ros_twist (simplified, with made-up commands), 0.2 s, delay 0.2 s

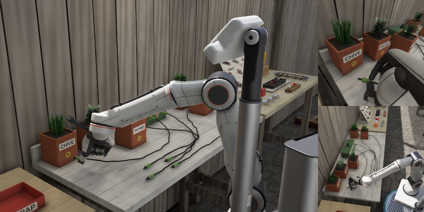R 615 346 911, 31 34 -89, 75 -67 1, 0, tips 25 51 154, 26 78 157, 9 64 90, -14 61 80, -31 59 73. Base. Camera -609 769 1573, 80 -51 -33, -54 -84 0

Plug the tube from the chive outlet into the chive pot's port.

twist: {linear: {x: 0.063, y: 0.004, z: -0.018}, angular: {x: 0.01, y: -0.01, z: -0.69}}
gripper: {position: 0.000}
thumb: {thumb_x: 0.000, thumb_y: 0.000, thumb_z: 0.000}
index: {index_x: 0.000, index_y: 0.000, index_z: 0.000}
middle: {middle_x: 0.000, middle_y: 0.000, middle_z: 0.000}
ring: {ring_x: 0.000, ring_y: 0.000, ring_z: 0.000}
little: {little_x: -0.004, little_y: 0.003, little_z: -0.005}
cmd_vel: {linear: {x: 0.000, y: 0.000}, angular: {z: 0.00}}
